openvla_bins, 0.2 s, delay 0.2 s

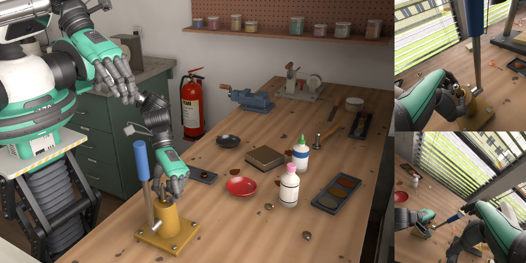R -182 -89 729, 5 89 46, 82 23 -53, 96, tips 15 -12 123, 21 106 124, 4 106 125, -13 107 122, -28 104 102. L -89 182 878, -21 95 22, -71 -30 64, 11, tips 18 -28 106, 18 -65 108, 6 -44 71, -10 -40 63, -21 -39 57. Camera 680, -5 -89 -46

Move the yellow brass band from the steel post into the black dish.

128 128 128 128 128 128 255 128 128 128 128 128 128 128 128 128 128 128 128 128 128 128 127 115 121 128 128 128 19 128 129 129 128 127 128 128 128 127 128 128 127 127 128 127
